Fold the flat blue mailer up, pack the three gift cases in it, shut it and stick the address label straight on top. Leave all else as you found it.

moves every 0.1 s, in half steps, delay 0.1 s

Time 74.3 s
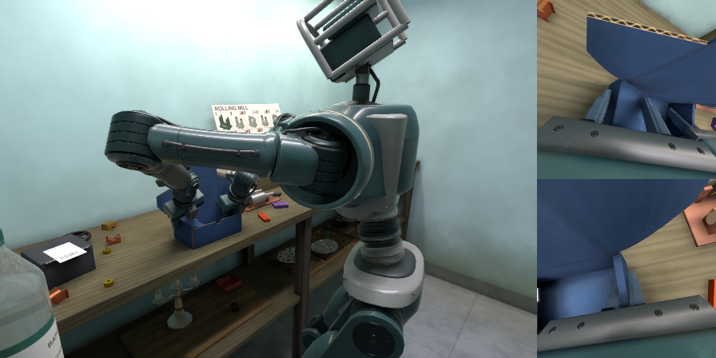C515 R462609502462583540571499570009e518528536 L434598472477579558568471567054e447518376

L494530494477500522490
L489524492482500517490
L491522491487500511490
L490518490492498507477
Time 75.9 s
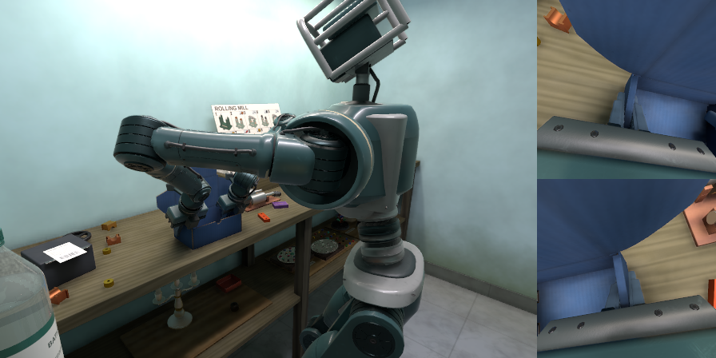C515 R462609502462584540571499570009e518528536 L431606469460582541572500570008e447521384

hold
hold
L501504503
hold
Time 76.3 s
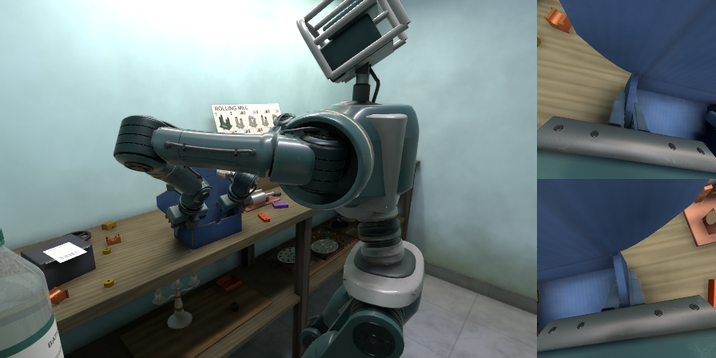C515 R462609502462583540571499570009e518528536 L431606469460582541572500570008e447521384

hold
L501514503
L501526503
L502534501
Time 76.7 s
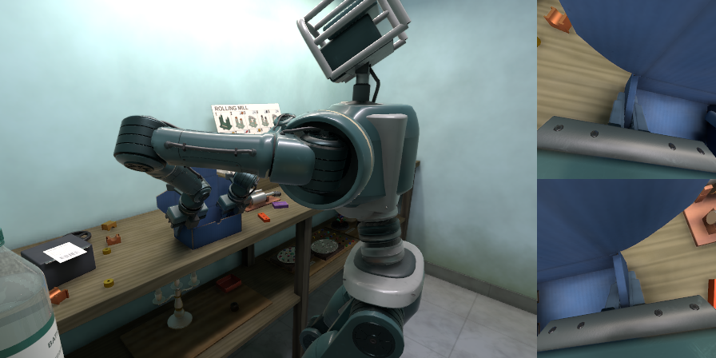C515 R462609502462584540571499570009e518528536 L431606469460582541572500570008e447521384

L500542500501498498510
R497514501 L500544500
R497520501 L496534503
R497524501 L495528502
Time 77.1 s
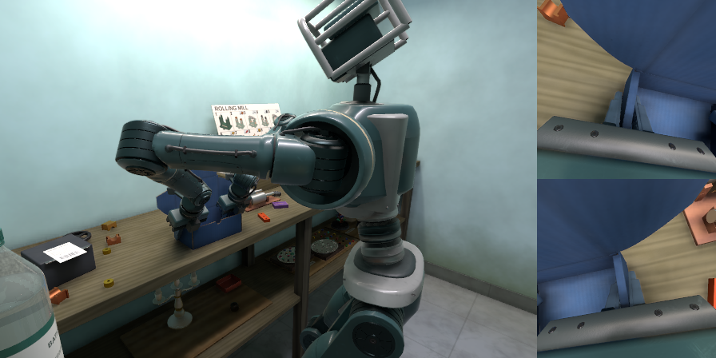C515 R462609502463584540572499570009e518528536 L432609469461583540571500570018e447523384

R497526501 L495532502
R497528501 L495534502501500503491
R497532501508498507511 L495536502
L495536502503500504506
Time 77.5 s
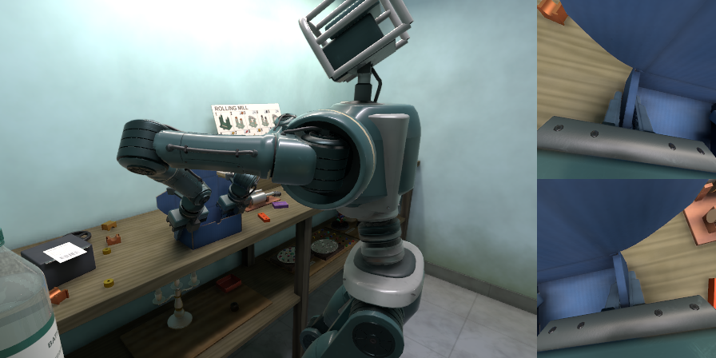C515 R462609502463584540572499570009e518529536 L432609469461583540572500570014e447523385

hold
hold
R499530502509500505480 L494534503505500503480
R499520502 L494524503
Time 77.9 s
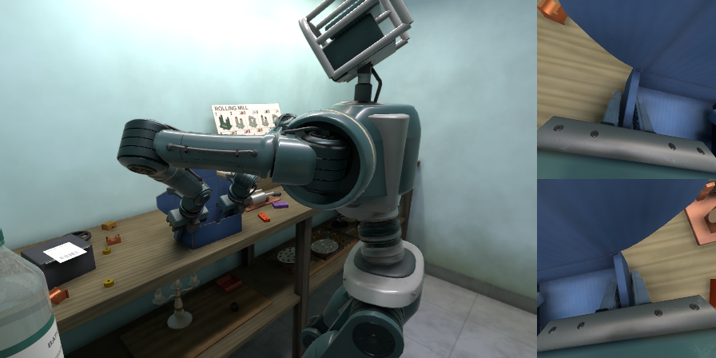C515 R462609502462584539571500570020e518529537 L432609468461584539571500570020e447523385

R499510502 L495514502
R497506501 L495510504
hold
hold
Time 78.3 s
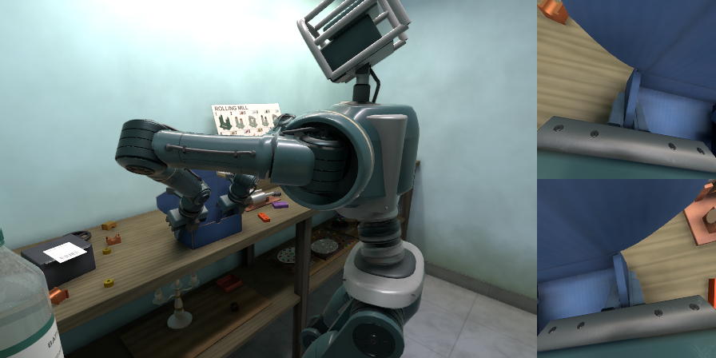C515 R462609502462584540571499570009e518529536 L432609468461584539571500570009e447523384

hold
L497514505504500502500
hold
hold
R497508501504500505517 L497514505504500502517
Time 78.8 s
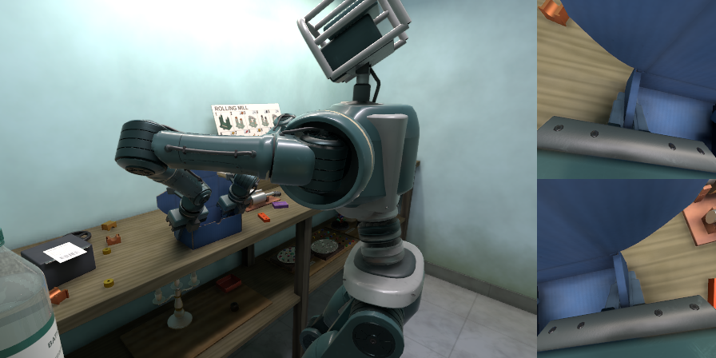C515 R462609502462583541571499570009e518528536 L432609468461583539571500570009e447523384

hold
hold
hold
R501502498 L500504500
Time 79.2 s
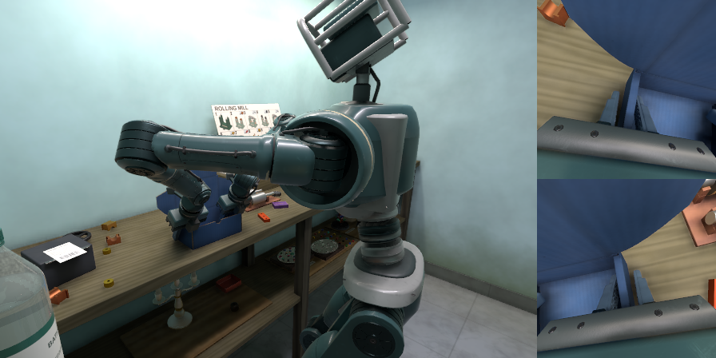C515 R462609502461583541572499570026e518528536 L432609469461583540572500570026e447523384

R507478492 L505480496
R510454485502500501500 L509456491502498501500
R513436484500500500500 L512436486498498499500e506452480
R519432485494500494540 L513430480492500493500e510436481
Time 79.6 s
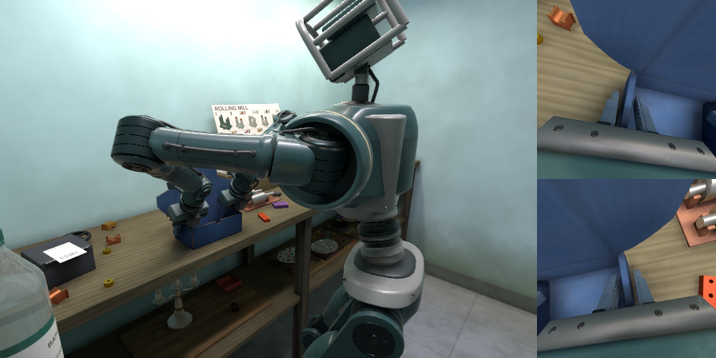C515 R464600499462583541571498570026e519523537 L433601467461583540571500570026e447517381

R531426489487502486540 L514424469485500485500e517428477
R546434504482506483540 L507424454481500481500
R561464538484516487540 L484438432477500479500
R569494567487522491536 L464456419478500477500
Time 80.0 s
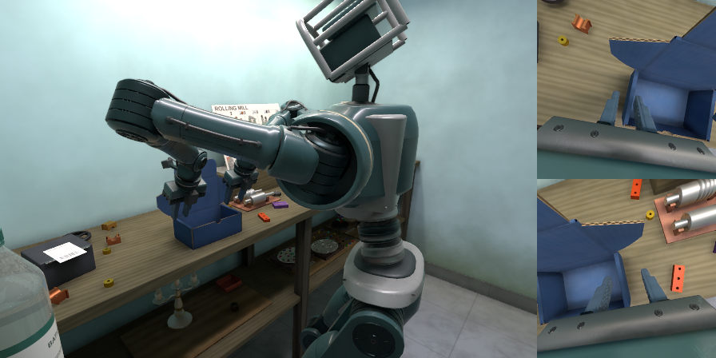C515 R474587501472590533575499566059e528516544 L434585456472592528571500570026e451504373

R572506577488524493500 L455466415480500478500
R572506577488524493500 L460470419481500481500
R573506576489524492500 L469476436483500484500e508496473
R572506577489524492500 L478484456490500490500e505496487
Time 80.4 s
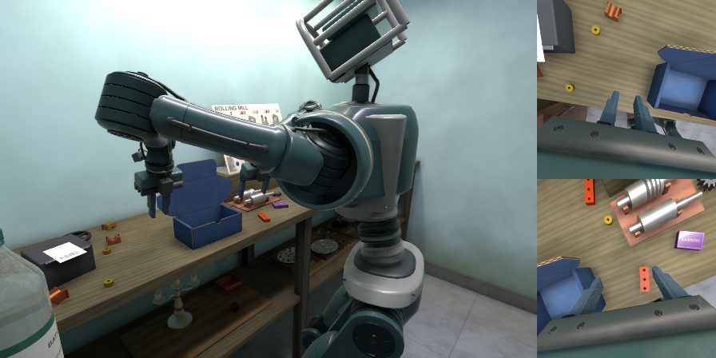C515 R488588516481594529585501553086e543517554 L426579441485598516571499570026e453504364

R572506577489524492500 L489494478e503496495
R571504575490524493500 Le501500498
R569504574489524494500 L498500499
R565504569489522494500
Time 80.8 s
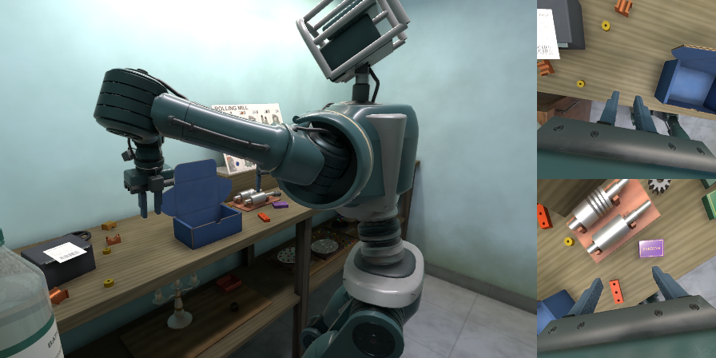C515 R504589532491597523593500537086e566520562 L424577437488598513572499570026e454503362

R552504555492518493500
R535502537496512495500 L500500500498500499500
R516502517 L500502500
hold
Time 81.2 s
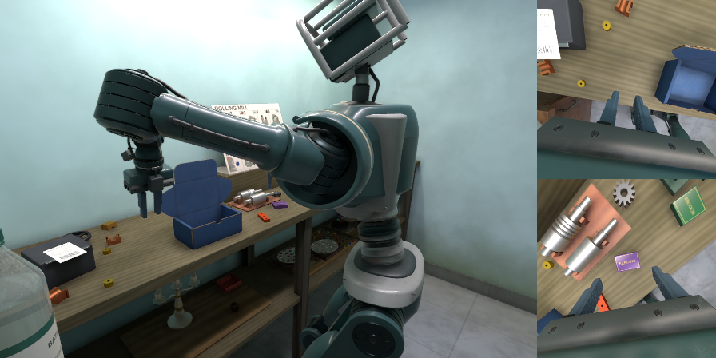C515 R514589543496598518596499526086e584523562 L424577437489599512572500570026e454503362

hold
hold
hold
R498522508500500500494
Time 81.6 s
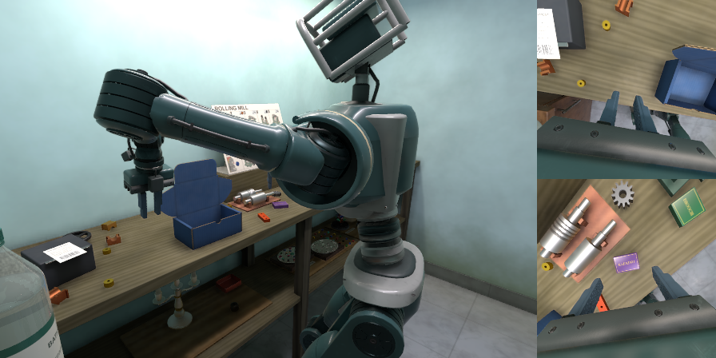C515 R514589543496598519596499526086e584523562 L424577437489599512572500570026e454503362

R495544513
R494556515e490508501 L499500502
R495554513e484504500
R495548509e486506501
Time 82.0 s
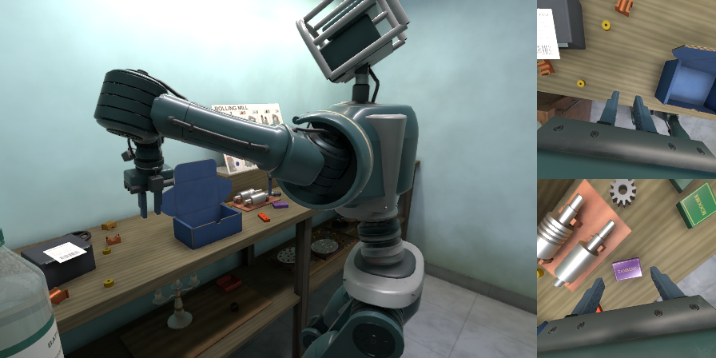C515 R513599546496598519596499526080e583525562 L424578437489599512572500570026e454503362

R498544504e490514501
R502542501e493514501
R499534502
R500520500
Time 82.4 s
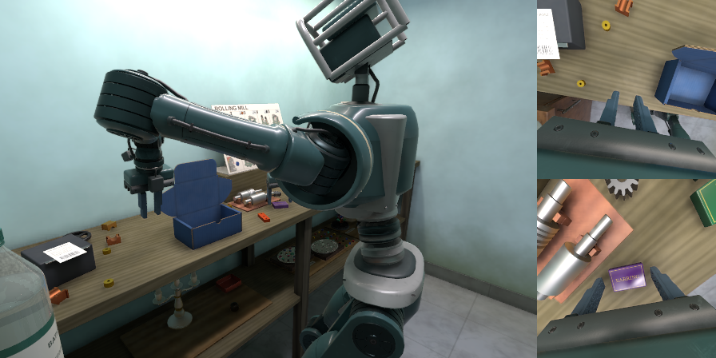C515 R513608547496598519596499526080e580527563 L424578437489599512572500570026e454503362

hold
hold
R500498500500502500476
hold
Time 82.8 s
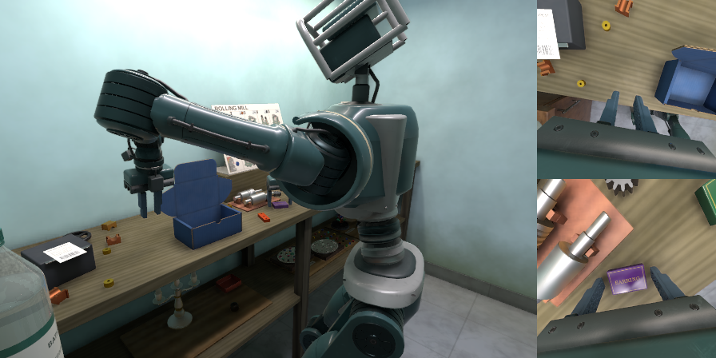C515 R513610547496598519596499526080e579528563 L424577437489599512572500570026e454503362

R500500500500500500500
hold
hold
hold
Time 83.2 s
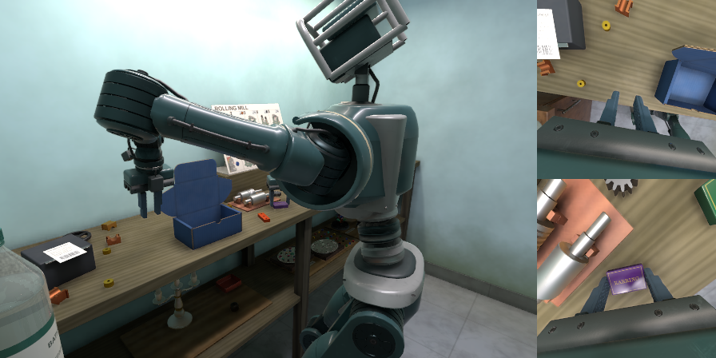C515 R513610547496598519597499526060e579528563 L424577437489599512572500570026e454503362

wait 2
R500470500
R498436499
R496418495500498500500
R492416489500496500500
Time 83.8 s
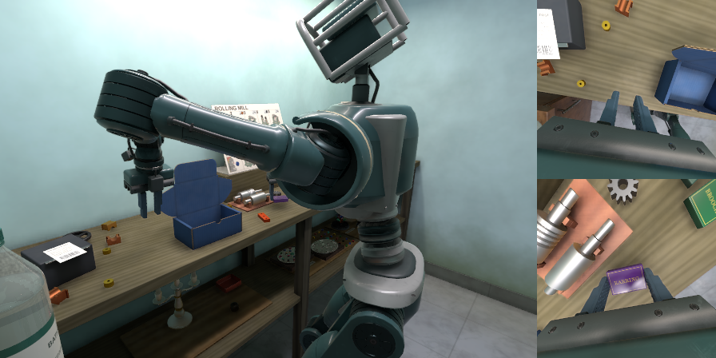C515 R513601547496598519597499526060e581526563 L424577437489599512572500570026e454503362

R478428465500490500500
R462446441500484500500e442470498
R450468421501480498500e414466495
R444484411499476497500
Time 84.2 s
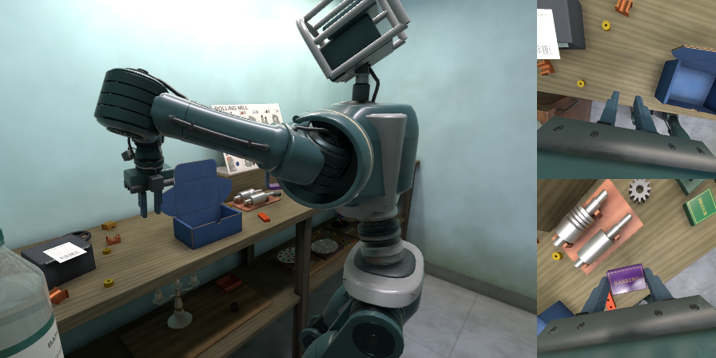C515 R507587537494598518594499535060e577521562 L424577437489599512572500570026e454503362

R442490410498474499500
R442492410497474501500
R443492408499474502500
R441490407500474500500e402484459
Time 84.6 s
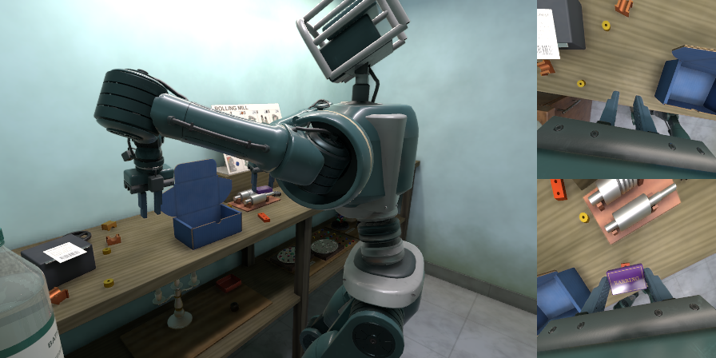C515 R494584517492598517585498552060e555516559 L424577437489599512572500570026e454503362

R441490407500476500500e406484451
R444490413500476500500e417490451
R455494428498480499500e435494456
R465494447497484501500
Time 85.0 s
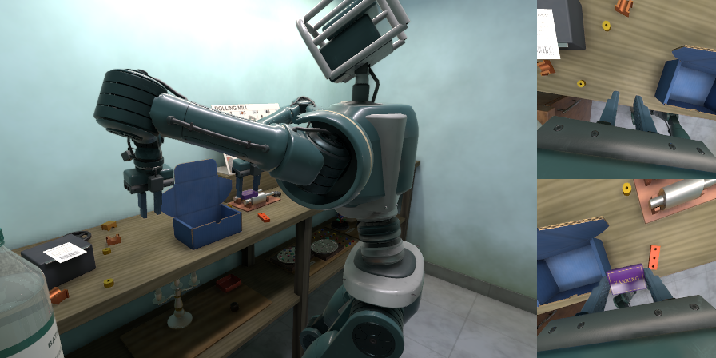C515 R480582496490598515573497568060e531513546 L424577437489599512572500570026e454503362

R481498472
hold
R500500500
hold
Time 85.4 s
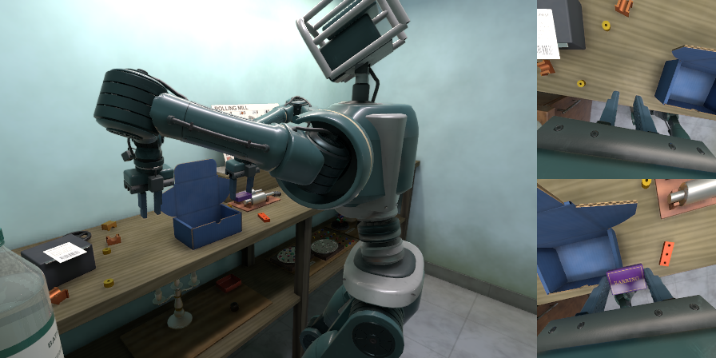C515 R478582492489598514571499570060e528513544 L424577437489599512572500570026e454503362

R496500498
R474504486
R449510472
R428516461
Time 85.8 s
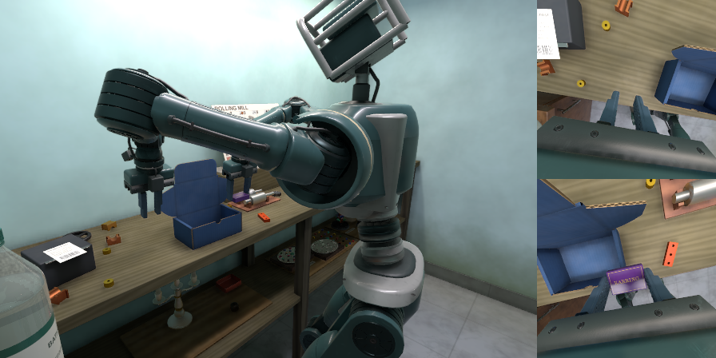C515 R474583490489598514571498570060e526513542 L424577437489599512572500570026e454503362

R417520455502502501500
R419526456
R427532463
R452548479499500502500
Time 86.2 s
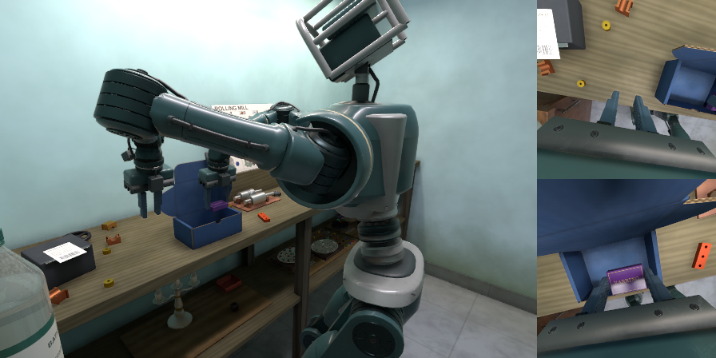C515 R457588481489598514572498570060e514518529 L424577437489599512572500570026e454503362

R476564494
R490570501
R496568503
R498556504
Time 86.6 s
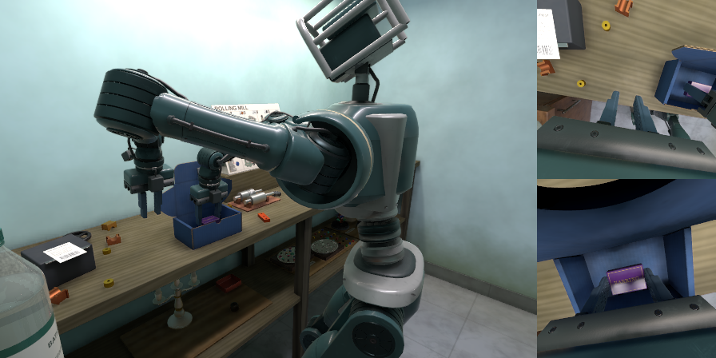C515 R452601480489598514572498570060e509526523 L424577437489599512572500570026e454503362

R501542503
R501528503
R500522500500500500517
R500512500
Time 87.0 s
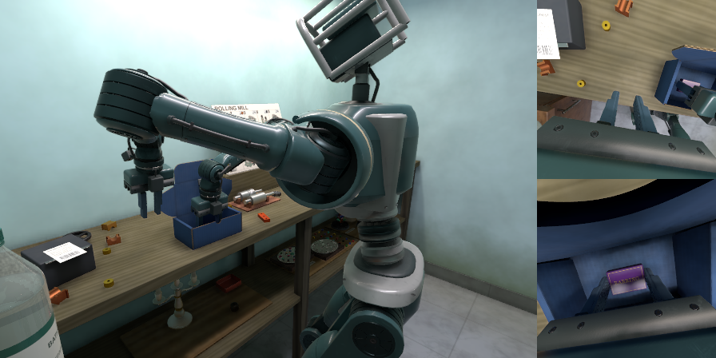C515 R452609480488598514572498570060e509531523 L424577437489599512572500570026e454503362

R500512500
hold
R500498500
R502474496
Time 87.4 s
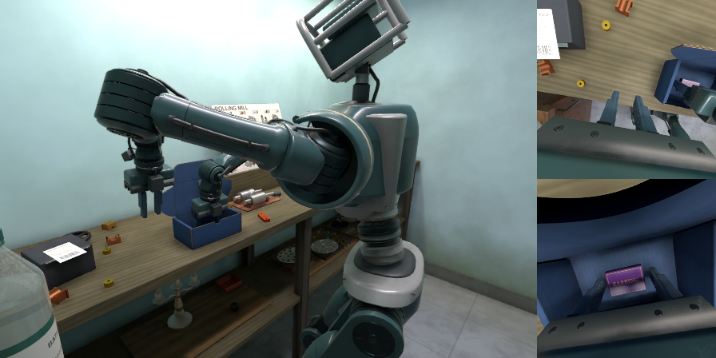C515 R452610480489598514572498570077e509532522 L424577437489599512572500570026e454503362

R503444495
R506422494
R510416494
R523422503
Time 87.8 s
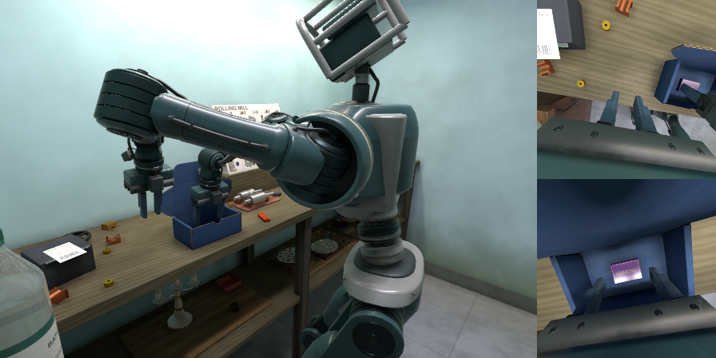C515 R452598479488598514572498570077e509526524 L424577437489599512572500570026e454503362

R541434513
R564454530e538462548
R583472545e553470562
R590484553e563478568
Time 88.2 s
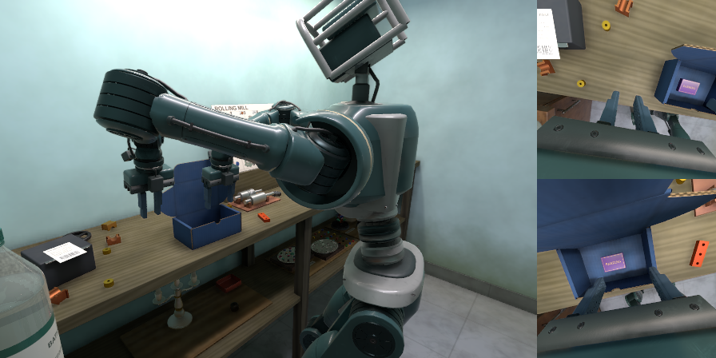C515 R463585483488598514572499570077e515517531 L424578437489599512572499570026e454503362

R587488558501500498505
R581492564501502498500
R577498573
R571504579500502500500
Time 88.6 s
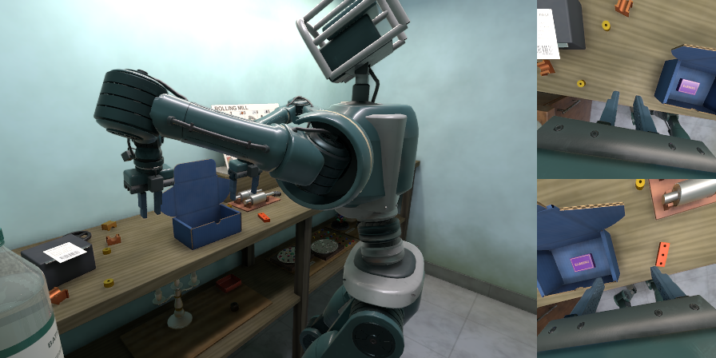C515 R482582496488598514572498569082e530513545 L424577437489599512572499570026e454503362

R566506581500504500500
R564508580
R566508581501504498500e608510540
R566506581e613514531
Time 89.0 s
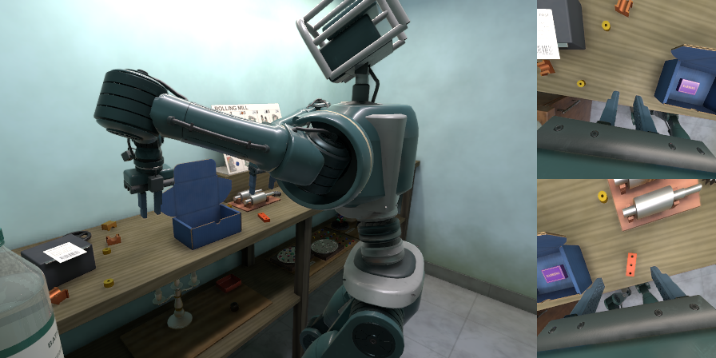C515 R498584516488598515574499567082e558516560 L424577437489599512572499570026e454503362

R566506581501502498500e616518521
R564508580501504498500e616522512
R563506582e619524503
R563506582500502500500
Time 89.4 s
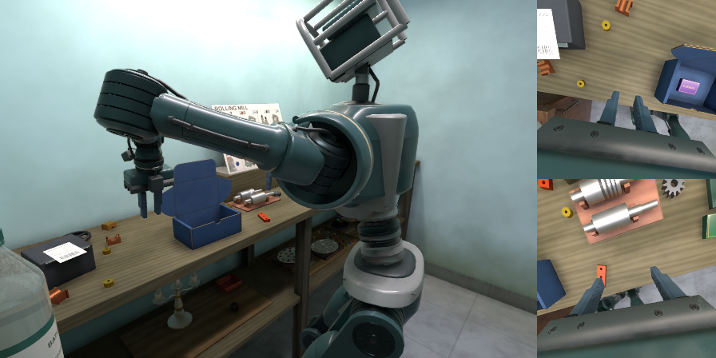C515 R511585532489598515575498566082e577519562 L424578437489599512572499570026e454503362

R565506583500504500500
R565506583
R563506582501504498500
R563506582
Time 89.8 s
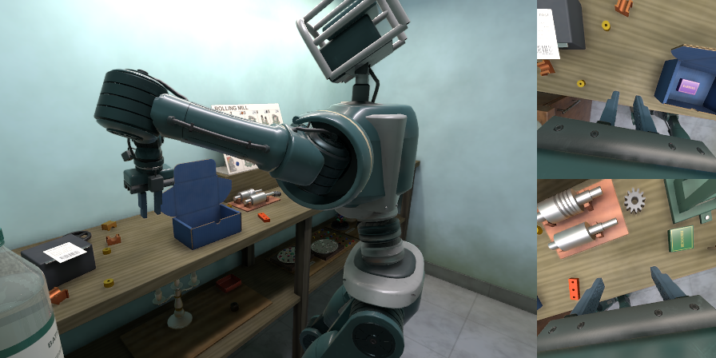C515 R526587550489598515577499564082e602527558 L424577437489599512572499570026e454503362

R563506582500502500500
R564508580500504500500
R561506576
R550504563503502499500e538522473
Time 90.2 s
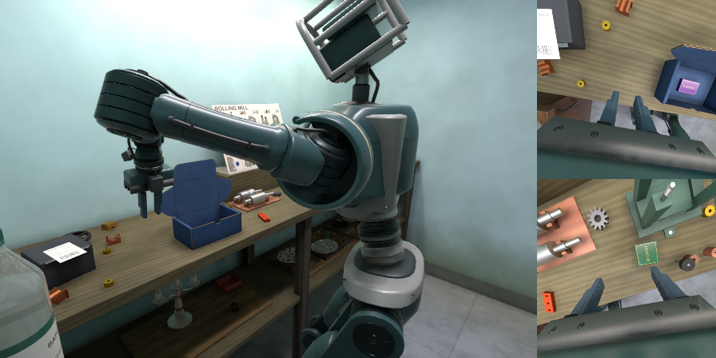C515 R540588567490598514578499562082e619533550 L424577437489599512572499570026e454503362

R536504547e524518481
R518502526
R507502508
hold
